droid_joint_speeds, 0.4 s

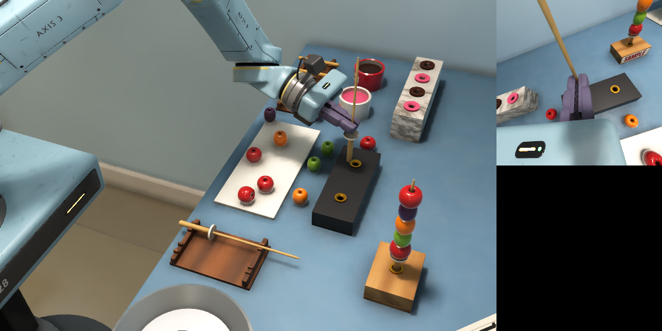R joints -49 59 8 94 -132 85 -53, 563 402 136, 94 -21 -26, -22 -98 0, 2. Torso joints 531. Camera 739 -334 740, -33 66 -68, 91 40 -5

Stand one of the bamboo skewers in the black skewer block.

[-0.03, 0.14, -0.02, -0.19, 0.03, -0.02, -0.04, 1.00, 0.000]
